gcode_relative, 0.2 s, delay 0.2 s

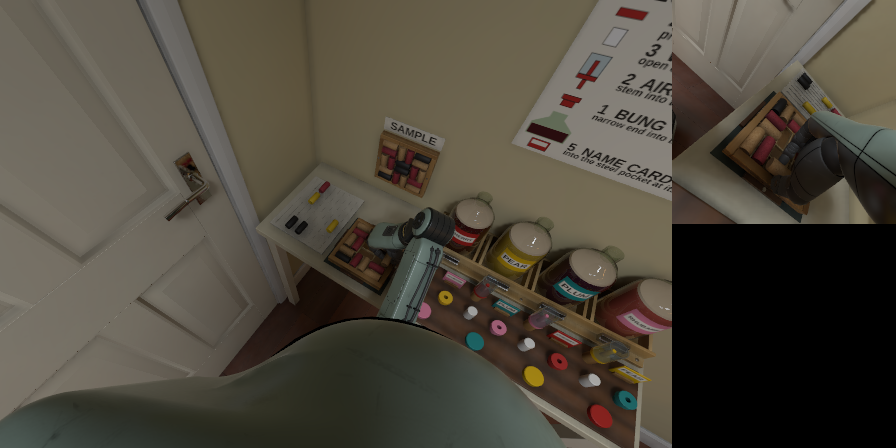R 538 35 40, 13 -20 -97, 21 96 -17, 9, tips 19 36 149, 21 75 150, 9 54 76, -13 51 67. Base. Head 21 55. Camera 97 26 802, 54 21 -82, 36 -93 0

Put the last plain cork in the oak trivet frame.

G91 G1 X0.0 Y0.0 Z0.0 A0.0 B0.0 C0.0 S14.1
M100 (thumb) 0.0 -2.1 0.0
M100 (index) -1.0 2.3 0.0
